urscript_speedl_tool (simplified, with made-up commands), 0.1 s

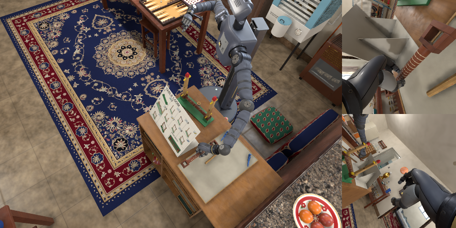R 149 1158 1426, -48 57 -66, 11 -71 -70, 31, tips 15 15 124, 15 78 126, 6 44 75, -10 40 66, -21 39 59. L 247 1423 508, -40 87 -30, 59 0 -81, 10, tips 15 -28 124, 15 -61 125, 6 -45 63, -10 -42 56, -22 -42 51. Base. Camera 1499, 4 87 50, 100 -4 0

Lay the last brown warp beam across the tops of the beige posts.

right: speedl(in_tool([0.000, 0.000, 0.000, 0.00, 0.00, 0.00]), a=5)
right: rq_move(173)
right: set_thumb([0.000, 0.000, 0.000])
right: set_index([0.000, 0.000, 0.000])
right: set_middle([0.000, 0.000, 0.000])
right: set_ring([0.000, 0.000, 0.000])
right: set_little([0.000, 0.000, 0.000])
left: speedl(in_tool([0.000, 0.000, 0.000, 0.00, 0.00, 0.00]), a=5)
left: rq_move(255)
left: set_thumb([0.000, 0.000, 0.000])
left: set_index([0.000, 0.000, 0.000])
left: set_middle([0.000, 0.000, 0.000])
left: set_ring([0.000, 0.000, 0.000])
left: set_little([0.000, 0.000, 0.000])
set_base([0.000, 0.000, 0.00])
